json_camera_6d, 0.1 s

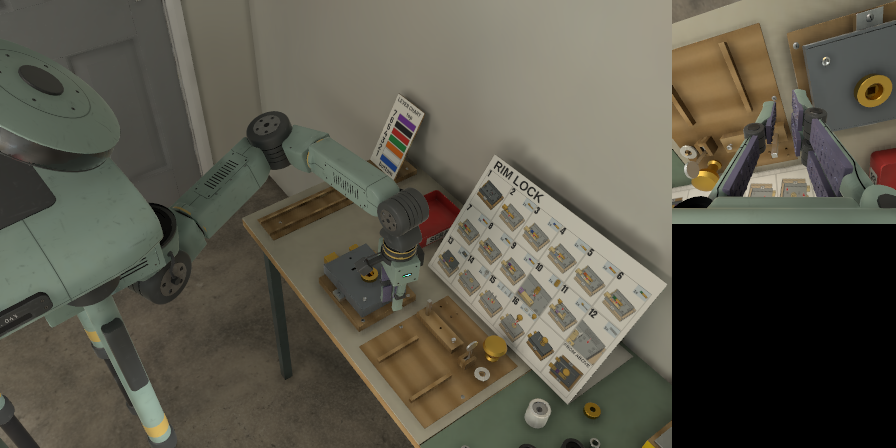R 119 151 1269, 1 70 71, -32 -67 67, 16. Base. Camera 1106, -1 -70 -72
{"arm": {"position": [0.119, 0.151, 1.269], "rotation": [-0.948, 0.231, -0.219, -0.319, -0.675, 0.666], "gripper": 0.016}, "base": [0.000, 0.000, 0.000]}

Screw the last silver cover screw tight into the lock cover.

{"arm": {"position": [0.146, 0.162, 1.263], "rotation": [-0.681, 0.531, -0.504, -0.732, -0.479, 0.485], "gripper": 0.016}, "base": [0.000, 0.000, 0.000]}
